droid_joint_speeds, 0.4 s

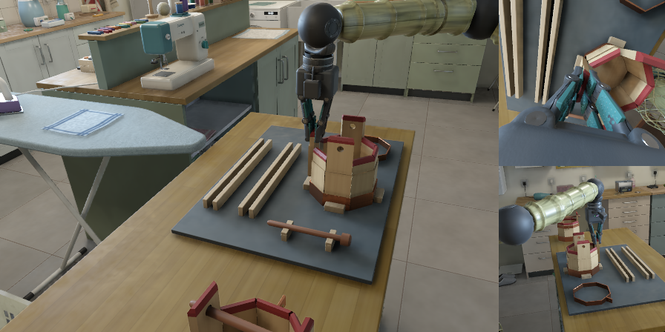R joints 103 54 84 99 -82 -93 -37, 766 -304 161, 0 0 -100, -99 14 0, 9. Torso joints 596. Camera 670 530 532, 26 -84 -48, -96 -27 -5

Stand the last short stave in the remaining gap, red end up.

[-0.04, 0.03, -0.06, 0.07, -0.04, 0.08, 0.03, 1.00, 0.000]
